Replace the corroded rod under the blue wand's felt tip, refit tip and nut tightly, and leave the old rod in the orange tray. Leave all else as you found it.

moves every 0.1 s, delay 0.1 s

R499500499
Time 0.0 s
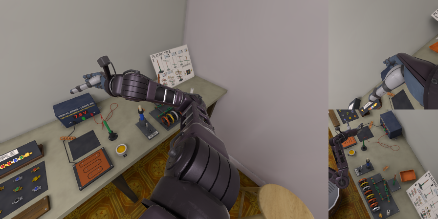C544 R431551331403516483485513598081t513490603i518589604m503590605r489590602l476588586e525582337 E438544

B501499496
B504495487
B507489474
R500500501 B511484460
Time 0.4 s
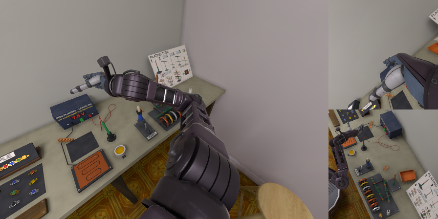C544 R431551331403516483485513598081t513490603i518589604m503590605r489590602l476588586e525582338 E438544

B514480448
B517476438
B518472431
B519470425
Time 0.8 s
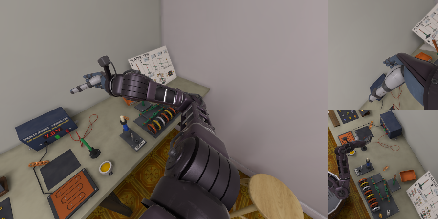C544 R431551331403516483485513598081t513490603i518589604m503590605r489590602l476588586e523582336 E438544

B520468422
B520469422
B520470425
B518472429
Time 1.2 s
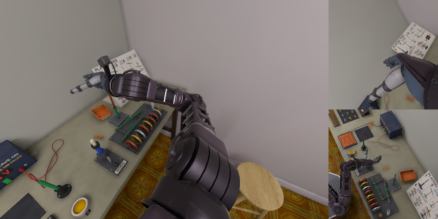C544 R431551331403516483485513598081t513490603i518589604m503590605r489590602l476588586e523582335 E438544

B516474436
B514478445
B512483457
B509488469
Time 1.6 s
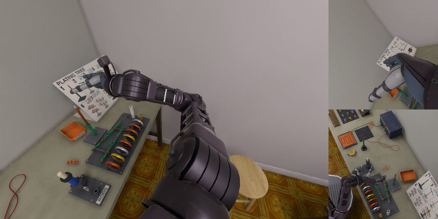C544 R431551330403516483485513598081t513490603i518589604m503590605r489590602l476588586e523582336 E438544

B505493482
hold
hold
hold
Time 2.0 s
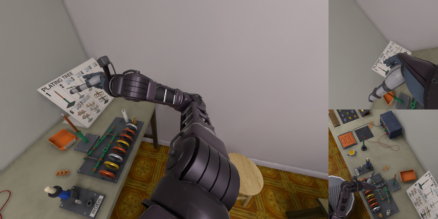C544 R431551330403516483485513598081t513490603i518589604m503590605r489590602l476588586e525582337 E438544

hold
hold
hold
hold
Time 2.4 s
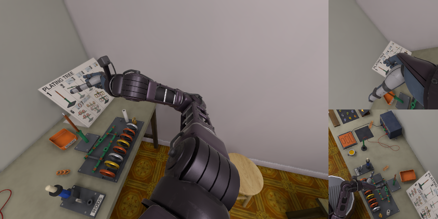C544 R431551331403516483485513598081t513490603i518589604m503590605r489590602l476588586e525582337 E438544

hold
E506501
E524502
E554505
E588508
E619512
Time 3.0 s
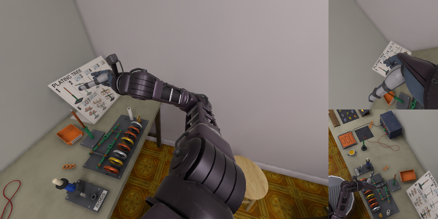C545 R439550336402516491493513599081t513490603i518589604m503590605r489590602l476588586e534582335 E443545

E641514
E651515
E649514
E636513
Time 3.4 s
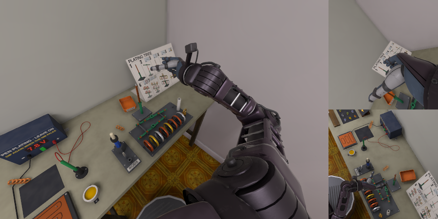C547 R492550351408516535537513592081t513490603i518589604m503590605r489590602l476588586e577581308 E469547

E612511
E580508
hold
hold
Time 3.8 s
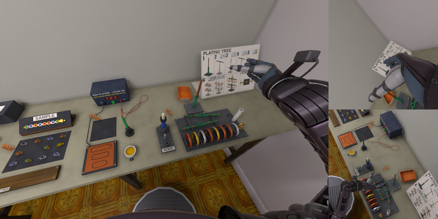C550 R562548333444516581582513555081t513490603i518589604m503590605r489590602l476588586e607579250 E503550

hold
hold
hold
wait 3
Rr500496501
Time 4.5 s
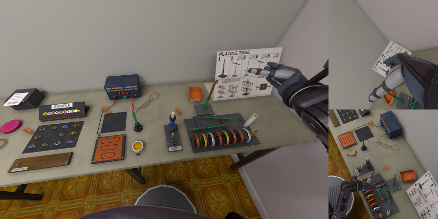C551 R569548328449516585586513549081t513490603i518589604m503590605r489590602l476588586e608579242 E507551

Ri501500500m501500500r500476499l501487505
Ri502500500r501449481l504461502
Rm502500500r502451459l506447481
Rr503472456l505461461
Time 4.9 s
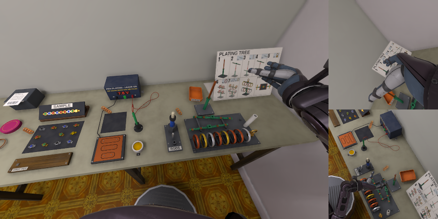C551 R569548328449516585586513549081t513490603i519589604m504590605r488549593l478560591e608579242 E507551

Rr502493472l503484465
Rr500500490l501499483
Rl500501494
R497500500499500499500t500509501i500488501m500491500r500500499
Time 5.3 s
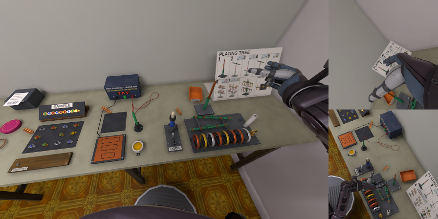C551 R569548328449516585586513549081t513489603i520589604m505590605r492534557l482532553e608579242 E507551

R493502500498499498500t500512501i500485501m500488500e502493501
R488505501495498495500t500513501i500487500m500488500e504486504
R486506501493498494500t500512500i500489500m500488500e505483506
R490504501t500512500i500489500m500488500
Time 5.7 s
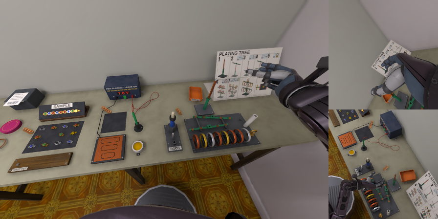C551 R566550328449522583586512550061t513502605i520574605m505577605r492534556l482533550e609577243 E507551

R495502500498499498500t500511500i500495500m500488500
Rt500505500i500495500m500495500
Rt500503500m500496500
R499499500t500505499i500496499m500497499l500500499
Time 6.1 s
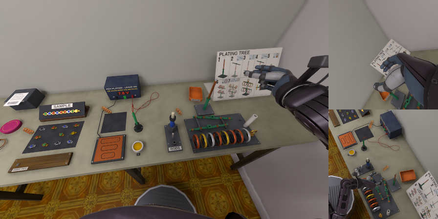C551 R565551328449526582586511550040t513513605i520565605m505565605r492534556l482533550e610574244 E507551

Rt500502500i500499500m500498500
R496500502498501499500e501495505
R493501504496501499500l501500500e501489510
R489502506494501498500e504476511
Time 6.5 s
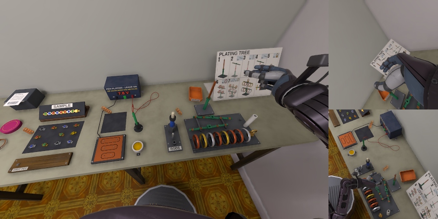C551 R564551329449527582586511550035t513515605i520563605m505563605r492534556l482533550e610574245 E507551

R489503506493502497500e506463509
R490503506493502497500e506454506
R492503505493502498500e504454504
R490504505492501498500
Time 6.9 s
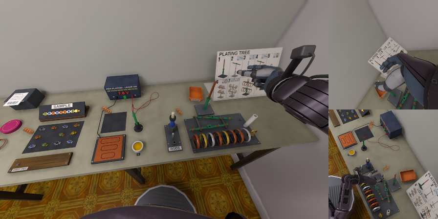C551 R561552331452535580587512547036t513515605i520563605m505563605r492534556l483533550e611562249 E507551

R489505504492502498500e497465510
R488505505492502497500e495450508
R490504504492503497500e493448506
R490504504491503497500e489451508
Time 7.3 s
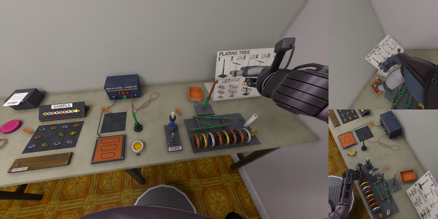C551 R557555333455545577589515543036t513515605i520563605m505563605r492534556l483533550e611546253 E507551

R485507505488504495500e481448517
R479509507484505494500e471443526
R474511507482506493500e462444531
R473513505482506493500e458452530
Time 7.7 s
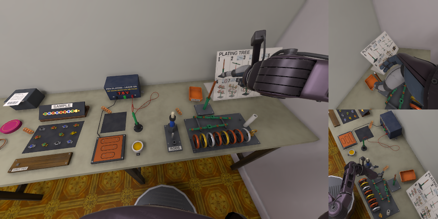C551 R552558335461558572592516537036t513515605i520563605m505563605r492534556l483533550e603525260 E507551

R472514503482506493500e455460529
R471514501481505493500e452465528
R469515500481505494500e447468526
R468516498482505494500e444471522
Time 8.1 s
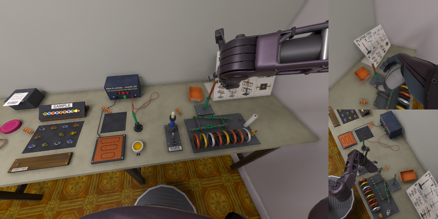C551 R541564336474579556596515524036t513515605i520563605m505563605r492534556l483533550e586508272 E507551

R467517496482506494500e441476520
R467517495482506493500e440482518
R466518493482505494500e439488517
R465519492482505494500e440494515
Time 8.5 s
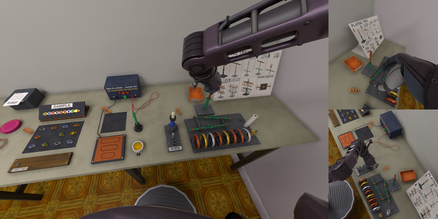C551 R531571334484591539598511514036t513515605i520563605m505563605r492534556l483533550e563498280 E507551

R464520489482506494500e440500514
R464521488482506494500e447509516
R465520487483505495500e454515515
R469518488485504495500e458514510
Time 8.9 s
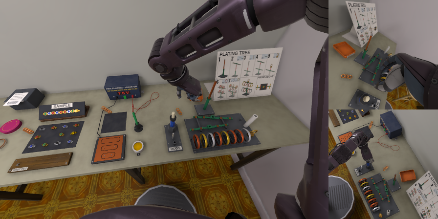C551 R516580329495599514600505503036t513515605i520563605m505563605r492534556l483533550e540498286 E507551

R477513490490503497500e464509504
R485509493493502498500e473505501
R492504496e486502500
Re494501500
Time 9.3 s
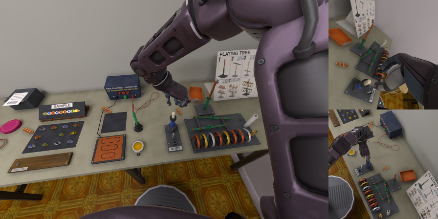C551 R508585326500600500600500499036t513515605i520563605m505563605r492534556l483533550e526502288 E507551

R500500499500500500500
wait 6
R499499499
hold
hold
R499500499
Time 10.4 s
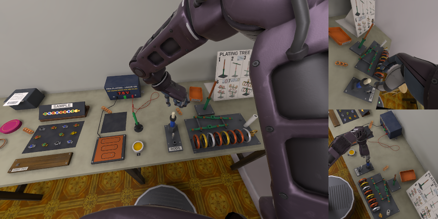C551 R508585325500600500600500499036t513515605i520563605m505563605r492534556l483533550e524502288 E507551

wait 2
R498505501500501500500
R496510503500502500500
R496519504500503500500
R497525503500504499500e498521514
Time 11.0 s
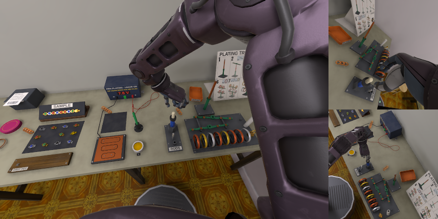C551 R507587326500600500600500498036t513515605i520563605m505563605r492534556l483533550e524504289 E507551

R498529501500505499500e501525517
R499529499500505500500e503524516
R499529499500504500500e502523514
R500528499500504500500e502523513
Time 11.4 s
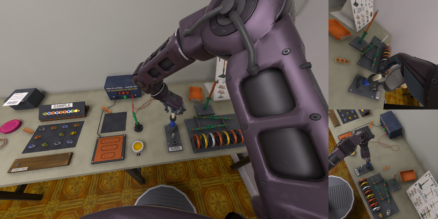C551 R506599326500600499600500491036t513515605i520563605m505563605r492534556l483533550e523513295 E507551

R499524499500504500500e501520510
R500517500t500505500i500495500m500495500e501514507
R499509499e501507503
Rt500505500i500495500m500495500
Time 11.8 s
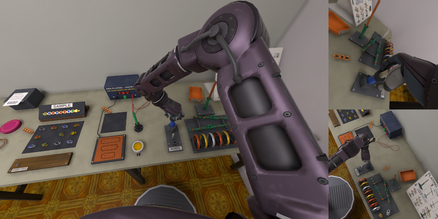C551 R506608327500600499599500487031t513517605i520561605m505561605r492534556l483533550e524521299 E507551

Rt500505500i500495500m500495500
R500499499500498500500t500505500i500495500m500500499
R500500499500486500500t500501500i500499500m500499500e508499501
R500500499500471500500t501513496i499494498m500493497r500500499l500500499e518500503
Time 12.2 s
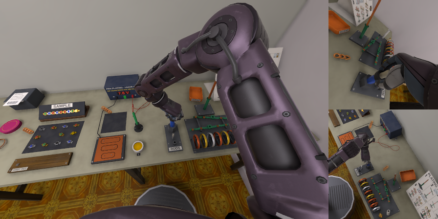C551 R506608327500600499599500489025t513520605i520557606m505559605r492534556l483533550e524521300 E507551

R500500499500455500500t502524492i499489496m499487496r500500497l500500498e529501504
R500499500500444500500t501523492i499488496e539504505
R499499500501440501500i499488496l500500498
R498499500501438501500t497522492r500500498l501500498e533489495
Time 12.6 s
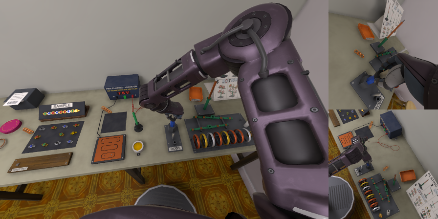C551 R507608327501600499587500549021t517523604i520556605m504556605r492534553l482533548e534522301 E507551

R499499499500439500500t497525490i498487496m501488495r500500498e538490493
R499499499500438500500t497524492i498488497m501489496r500500498l500500498e558510495
R499499500500439500500t499526490i498487496m500486495r500500498l500500498e571522494
R500499500501439501500t501529488i498485495m499484493r500500498
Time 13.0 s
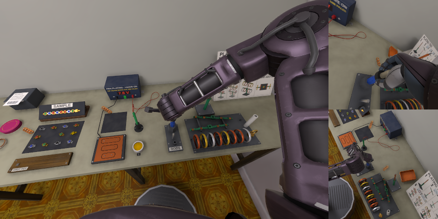C551 R506608326501600499522501598021t512522604i520555605m505557606r492533551l482533546e551520299 E507551

R500499500501439501500t503531487r500500498l500501498e558516483
R500499501500440500500r500501498e547512482
R501500501500447500500m501483493e533508485
R501499502500458501500t502524491i498490497m501487495e514498491
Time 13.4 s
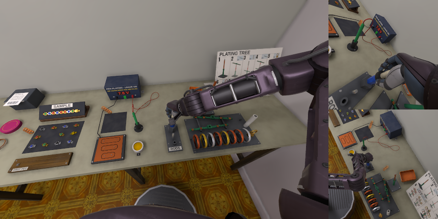C551 R506608326501600499443501582020t513523604i521554605m504557605r492534548l482534544e573527294 E507551

R500499503501475501500t500508498i499496499m500495499e505497496
R499498503501490501500t500499500i500501500m499501500r500499501e503500498
R499499502500498500500t499497500i500503500m499503500e504505499
Rt499496500i500504500m499505500e503506500
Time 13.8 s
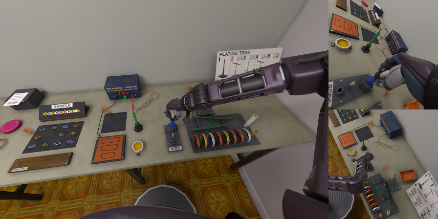C551 R506608326500600501421500561024t513520605i521556605m504558606r492534549l482534543e577527292 E507551

Rt499495500i499506500m500506500r500500503l500499503
Rm501502500e506506499
Rt500499500m501500499l500501504
Rr499501503l500500503
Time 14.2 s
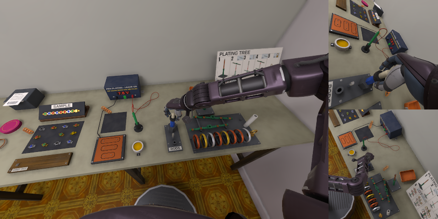C551 R506608327500600500421500561034t512516605i520562605m504563606r492533551l482533546e578529292 E507551

Rr499501503l500499503
hold
Rm501500500r500500502l500500501
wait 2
R498500499
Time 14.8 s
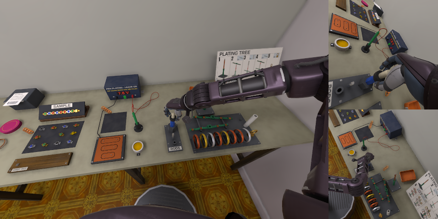C551 R506608327500600500421500561033t513516605i520562605m506562605r492534555l482533550e579530292 E507551

hold
hold
hold
R499500499500515500500
R499501499500531500500
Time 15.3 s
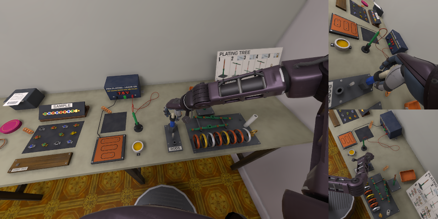C551 R506608327500600500421500561033t513516605i520562605m506562605r492534555l482533550e578530292 E507551

R499500499500547500500e497524509
R499500499500556500500
R498500499501560500500e459498522
R498500499500561500500e440476522
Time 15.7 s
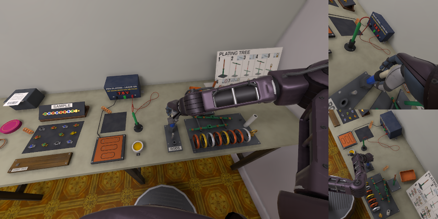C551 R506608326500600499455501590033t513516605i520562605m506562605r492534555l482533550e577538295 E507551

R498500499500561499500e427459517
R499500499500562498500e422459509
R500500499500563498500e425466502
R501500500500563499500e439482499
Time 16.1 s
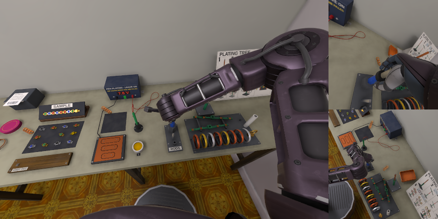C551 R506609326499600499545501589033t513516605i520562605m506562605r492534555l482533550e552527302 E507551

R501500500500562499500e450492498
R500500499500561499500e456497497
R499499499500553499500e464498496
R498499499500541500500t500505500i500495500m500496500e474499496
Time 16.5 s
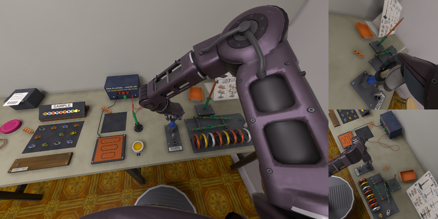C551 R507609326500600500596500526033t513516605i520562605m506562605r492534555l482533550e531522301 E507551

R499500499500511500500e493499498
R500500499500480500500t500505500i500495500m500495500e511499501
R501500498500456500500t500505500i500495500m499500500e527501504
R500500499500444500500t499500500i500497500m500501500e538504505
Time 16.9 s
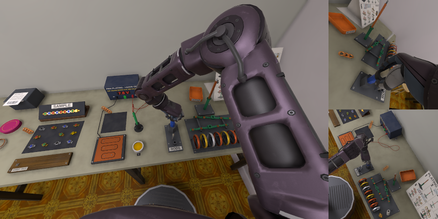C551 R507609326500600500600500498026t513520605i520558605m506559605r492534555l482533550e527522300 E507551

R499500499500439500500t500507498i499496499m500497499
R499499500500438500500t501515496i498493498m500492498r500500498l501500498e531487494
R499499499500439500500t502522493i498490497m499490497e538490493
R499499498500439501500r500500497e559511496
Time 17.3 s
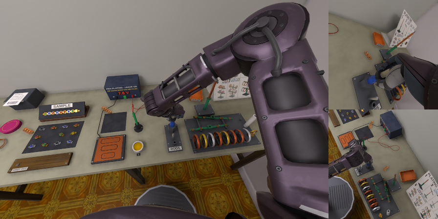C551 R506609326500600500567500574022t513522604i520556605m505557605r492534555l482533549e540520300 E507551

R499499499500438501500i499489497m500490497l501500498e572522494
R500499500500439501500r500500498
R499499500500438500500r500500498l500500498e558515482
R499499499500440500500r500500498l500500498e551516481
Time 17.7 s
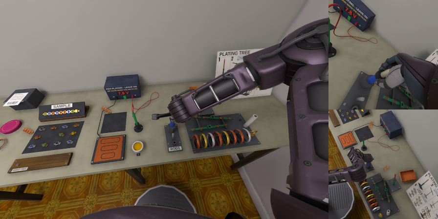C551 R506609326500600499491501600021t513523604i520556605m505557605r492534552l483533547e563525298 E507551

R499499500500446501500e536513485
R499499500501457501500t501516495i499492498m500493497r500500499e517502491
R498499500501474500500t500505499i500497499m500497499e506499496
R498499500501491500500t500499500i500501500m500501500r500500501l500500501e506505498
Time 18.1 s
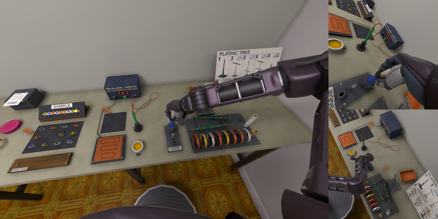C551 R506609326500600500427500569021t513523604i520556605m505557605r492533550l482533545e577529292 E507551

R498500499500512500500t500497500i500503500m500504500
R499500499499529500500t500496500i500506500m500506500
R499500500500546500500t500496500i500506500m500506500r500500502l500500501
R499499500500556499500m500502500r500501503l501499502e479518517
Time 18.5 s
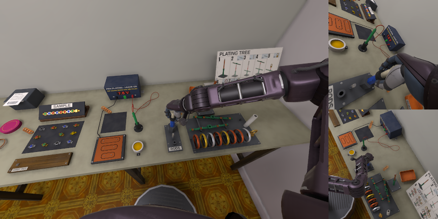C551 R506609326500600500433500574028t513519605i520558605m505560605r492533551l482533546e580534292 E507551

R497499500501562500500e459499523
R497499500501562499500r500500502l500499502e440476523
R498500500501562499500r500500502e428463518
R500499499500562498500l500500501e423459509
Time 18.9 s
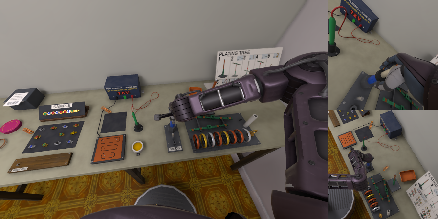C551 R506609326499600499505501600034t513516605i520563605m505562605r492534554l482532548e567535300 E507551

R501499499500563499500e426465502
R500499500500563499500l500501501e438480499
R500499500500563499500e448490497
R499499500500560499500e456495496
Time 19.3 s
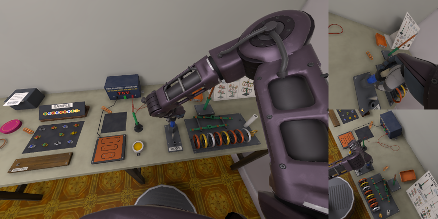C551 R507609326499600500570501571034t513516605i520563605m505562605r492534555l482532549e540523302 E507551

R499499500500553499500e463497495
R499499499500540499500t500506500i500495500m500495500e474499496
R499499499500511500500e493500499
R500499499500481500500t500506500i500495500m500495500e511500502
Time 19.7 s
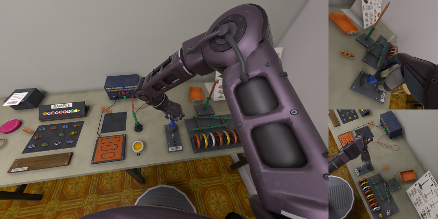C551 R507608326500600500600500496032t513517605i520562605m505561605r492534555l482533550e526522300 E507551

R501500499499456500500t500505500i499494500m500501500e527500504
R500500499500444500500t500500499i499494500m500501500e537503504
R499500499500439500500t500507498i499497499m500496499
R499500499501438501500t501516495i499494497m500492497r500500498l500500498e532488494
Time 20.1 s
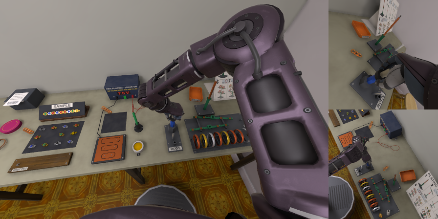C551 R507609326500600499595500530024t513521605i520557606m505559605r492534555l482533550e534522301 E507551

R499499499500438500500t502522493i499491497m499489497l501500498e539491494
R498499498500439500500m499491497r500500497e559509496
R499499500500439500500l501501498e571523494
R500499500500439501500t501519494i499490497m500490496r500500498
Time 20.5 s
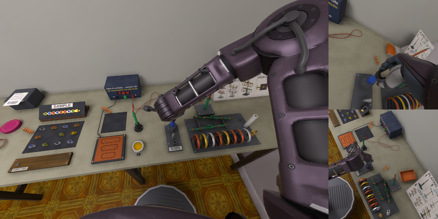C551 R507609326501600499531500595021t513524604i520557605m505558605r492534553l482533548e551521300 E507551

R500499500500439500500r500500498l500500498e558515483
R499499500501441500500e548515482
R499499500500446501500r500500498l500500498e535512485
R499499500500457501500t501515496i499494499m500493498e517503491
